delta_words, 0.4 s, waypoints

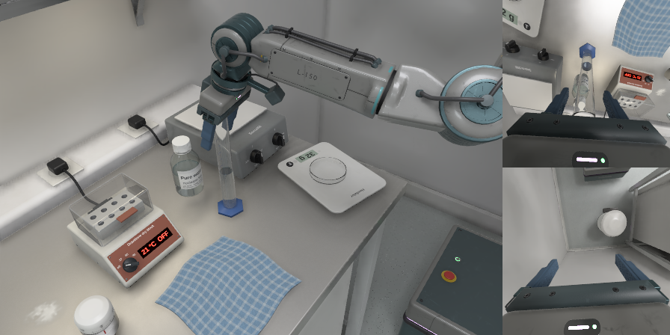R 379 365 1390, 0 100 0, -64 0 -77, 110. L -91 443 659, -27 95 15, -49 0 -87, 66. Camera 649, -3 63 78, 100 5 0

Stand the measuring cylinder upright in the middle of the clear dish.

R right 0 tipaway 0 L right 0 tipaway 0 close 39
